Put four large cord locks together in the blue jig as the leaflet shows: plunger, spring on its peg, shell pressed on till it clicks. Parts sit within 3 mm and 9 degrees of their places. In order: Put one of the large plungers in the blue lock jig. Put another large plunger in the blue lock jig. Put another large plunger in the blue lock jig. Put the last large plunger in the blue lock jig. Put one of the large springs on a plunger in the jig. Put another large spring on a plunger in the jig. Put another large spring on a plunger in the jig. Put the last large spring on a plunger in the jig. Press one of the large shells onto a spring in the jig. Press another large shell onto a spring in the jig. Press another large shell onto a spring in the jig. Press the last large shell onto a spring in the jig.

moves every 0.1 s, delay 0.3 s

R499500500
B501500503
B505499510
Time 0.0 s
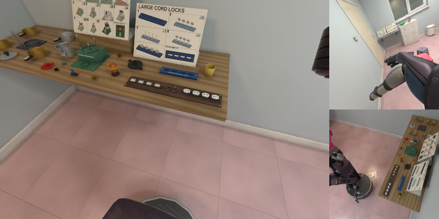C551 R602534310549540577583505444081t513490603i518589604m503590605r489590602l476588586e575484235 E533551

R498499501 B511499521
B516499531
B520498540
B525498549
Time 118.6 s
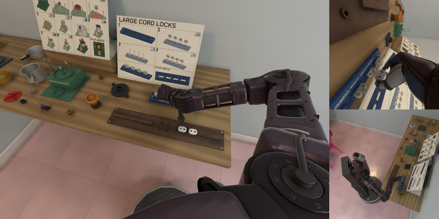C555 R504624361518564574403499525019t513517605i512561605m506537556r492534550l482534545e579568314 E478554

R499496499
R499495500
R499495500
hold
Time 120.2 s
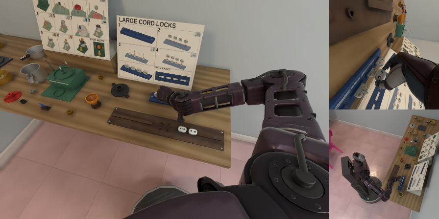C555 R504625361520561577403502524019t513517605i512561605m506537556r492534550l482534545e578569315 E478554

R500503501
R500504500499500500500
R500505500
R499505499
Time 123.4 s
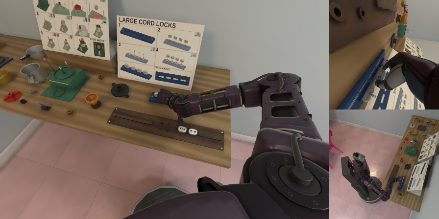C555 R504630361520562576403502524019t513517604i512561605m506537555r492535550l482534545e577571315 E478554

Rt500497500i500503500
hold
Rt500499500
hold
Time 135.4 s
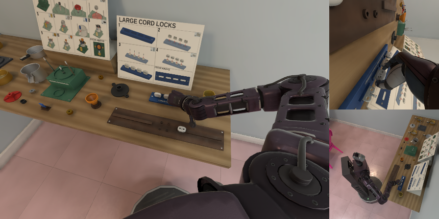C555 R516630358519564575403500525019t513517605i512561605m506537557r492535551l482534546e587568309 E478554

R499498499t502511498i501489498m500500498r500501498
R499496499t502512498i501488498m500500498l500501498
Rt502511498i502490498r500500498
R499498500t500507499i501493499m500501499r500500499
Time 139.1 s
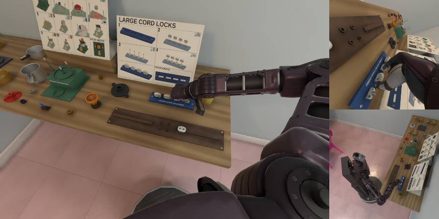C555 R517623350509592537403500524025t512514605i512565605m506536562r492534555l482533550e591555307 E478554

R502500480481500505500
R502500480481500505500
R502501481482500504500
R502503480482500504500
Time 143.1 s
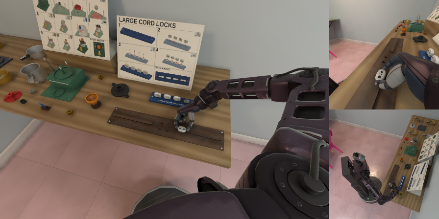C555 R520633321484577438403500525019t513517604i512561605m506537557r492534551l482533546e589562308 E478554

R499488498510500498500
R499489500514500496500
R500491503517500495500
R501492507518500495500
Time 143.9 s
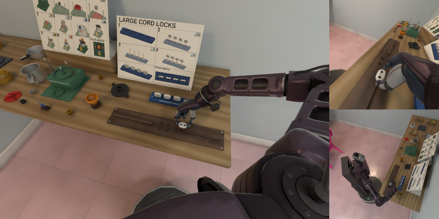C555 R520627323490591461403500526020t513516604i513560605m506536557r492535551l482534546e595556303 E478554

R503494515518500495500
R503494516518500495500
R503494516518499495500
R503495517518499495500
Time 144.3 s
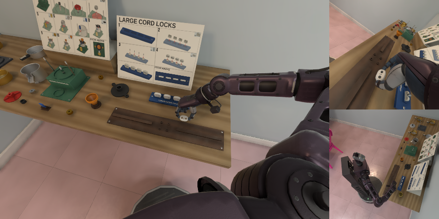C555 R522624330497599486403500525020t513516604i513560605m506536557r492535551l482534546e597554300 E478554

R503496517519500495500
R503497517519500495500t501504500
R503498516518500495500
R503499515518500495500
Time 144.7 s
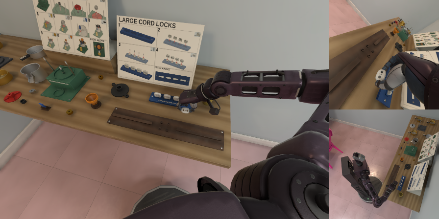C555 R523622338504599513403500524020t513516604i513560605m506536557r492535551l482534546e598554298 E478554

R502500514519500495500
R502501513518499495500
R502502512518499495500
R502503511519500495500
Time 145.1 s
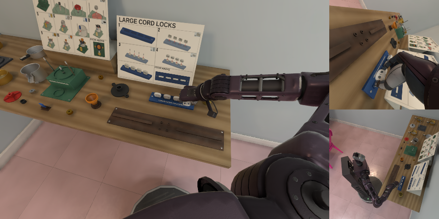C555 R525621346511591539403501525020t513516605i513560605m506536557r492535551l482534546e599555298 E478554

R501504509519500495500
R500505506516500496500
R499505504512499497500
R500503502
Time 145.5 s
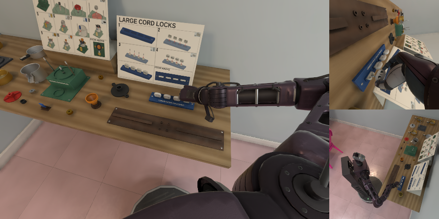C555 R527621352516577562403501524020t513516605i513560605m506536557r492535551l482534546e598557299 E478554

R500501500502500499500
R499500499501500500500
hold
hold
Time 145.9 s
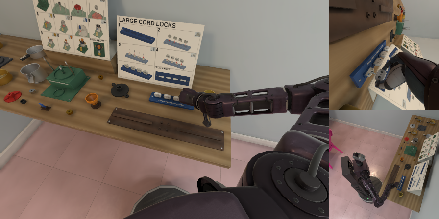C555 R527623355519564574403501524020t513516605i513560605m506536557r492535551l482534546e597560300 E478554

R499501500500501500500
R498502500
R498504500500501500500
R499504499
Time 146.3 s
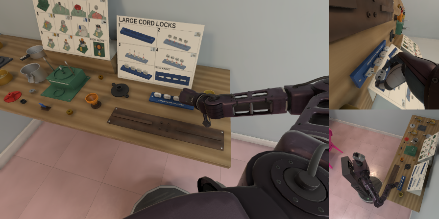C555 R527623355519564575403501524020t513516605i513560605m506536557r492535551l482534546e597561300 E478554

R500502499
hold
hold
hold
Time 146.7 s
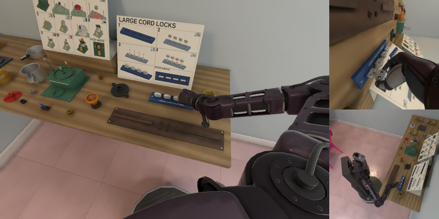C555 R527625355520564574403501525020t513516605i513560605m506536557r492535551l482534546e596561301 E478554

R499500500
hold
hold
hold
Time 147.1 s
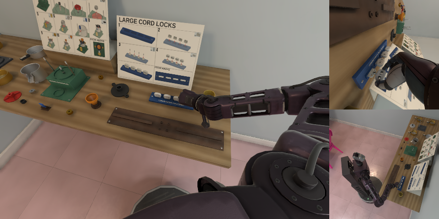C555 R527625355520564574403501525020t513516605i513560605m506536557r492535551l482534546e596561301 E478554

hold
hold
hold
R499501500499501500500
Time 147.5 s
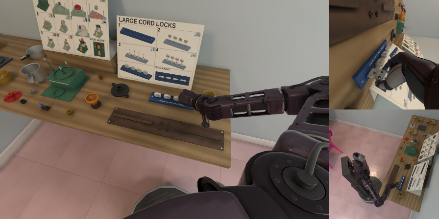C555 R527625355520564574403501525020t513516605i513560605m506536557r492535551l482534546e596562301 E478554

R500503501t501506499r499500499e497497504
R500504501e497497504
R499505500e498501502
R499506499e498504501
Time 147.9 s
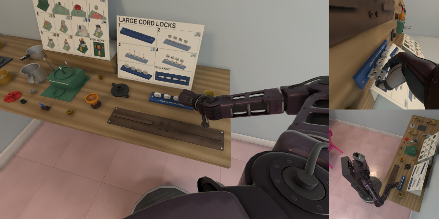C555 R527625355520565574403501526020t513516605i513560605m506536557r492535551l482534546e596562301 E478554

R499506499
R499506499
R499505499
R499504500
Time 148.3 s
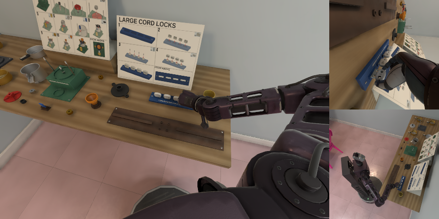C555 R527628355520564574403501526019t514517605i513560605m506536557r491534551l482534546e595561302 E478554

R499503499
R499502499
R499502500t501507499i501494499m500501499r500501499l500500499
Rt501508499i501492499m500501498r500501498l500501498
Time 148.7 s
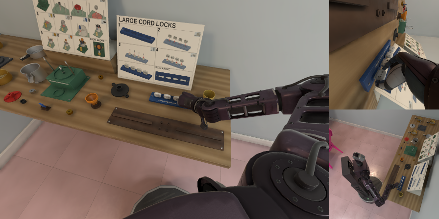C555 R527630355521564574403501526020t513516605i513560605m506536557r491534551l482534546e594563303 E478554

Rt501509498i501491498m500500498
R499498499t502511498i501490498m500500498r500501498
R499495499t502512498i501489498m500500498l500501499
Rt501511498i501491498r500501498
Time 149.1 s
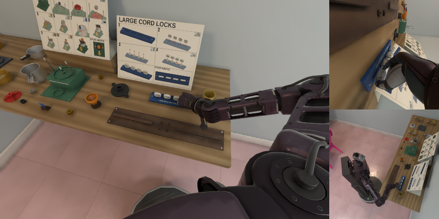C555 R527630355521564574403501526020t513516604i513560605m506537556r491535549l482534545e594563303 E478554

Rt501507499i501495499r500500499
Rt500505499i501496499m500500501r500499501l501499500
Rl501499501
Rm500500502
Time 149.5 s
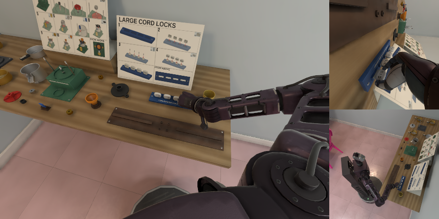C555 R527629355520565574403501526019t513517604i512560605m506537554r491536547l481535543e594562303 E478554

R500501500r500500501l500500501
R500503500
hold
hold
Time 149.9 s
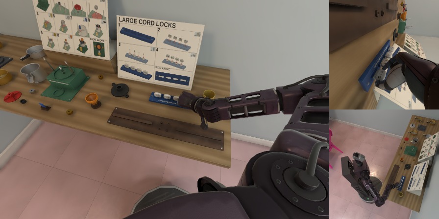C555 R527629355520564574403501526020t513516604i513560605m506537555r491535549l482534544e594562303 E478554

hold
Rt500503500i500497500
Rt500499500i500499500
Rt500498500i500502500
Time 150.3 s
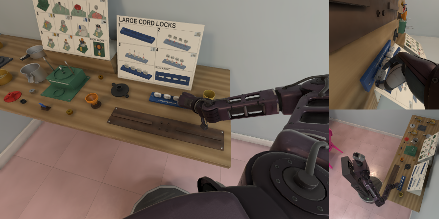C555 R527630355520564574403501526020t513516604i513560605m506537556r491535549l482534545e594563303 E478554

Rt500497500i500503500
hold
Rt500499500
R500499499
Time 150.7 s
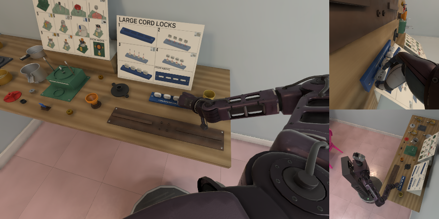C555 R527630355520564574403501526022t513515604i513562605m506537556r491535549l482534545e594563303 E478554

R501499499
R501498499i500501500
R500497499i500501500m500499503r500499502l500499502
R499493499500499500500i500501500m500499504r500499504l500499503
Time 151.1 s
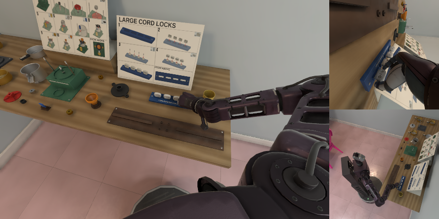C555 R527630355520565574403501526024t513513604i513563605m506537556r491535549l482534545e594563302 E478554

R499488499501497500500m500500505r500499504
R498482495502495500500r500499504l500500502
R495475488502493500500m500500503r500500502
R491472481502493500500l501500501
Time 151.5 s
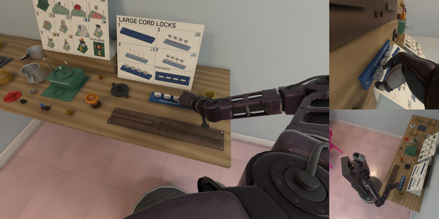C555 R527628355520564574403501525025t513513604i512564605m506536559r492534552l481533547e595562302 E478554

R488473477502493500500r500500501l501500501
R489477477502493500500
R491483481502494500500
R493489487502496500500l500499501
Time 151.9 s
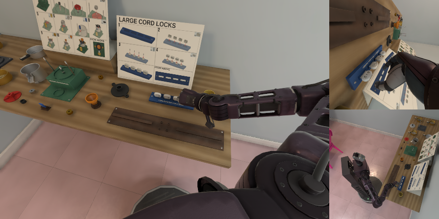C555 R525617349512562577401500516025t513513604i512565605m506536562r492534555l482533549e599558297 E478554

hold
R499499499
hold
hold
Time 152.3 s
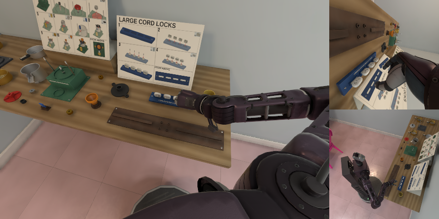C555 R521611342506560580400500508025t513513604i512565605m506536562r492534556l482533550e602557294 E478554

hold
hold
hold
hold
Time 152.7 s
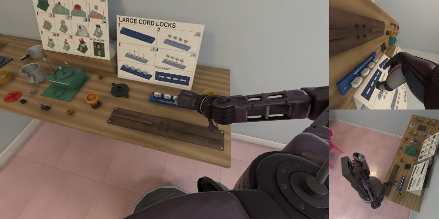C555 R521611342506560580400500508025t513513604i512565605m506536562r492534556l482533550e602557293 E478554

hold
hold
hold
hold
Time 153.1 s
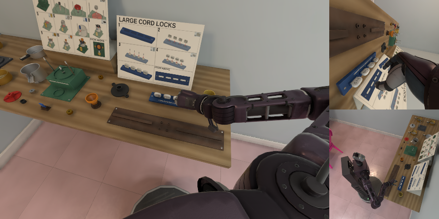C555 R521611342506560580400500508025t513513604i512565605m506536562r492534556l482533550e602557293 E478554

done
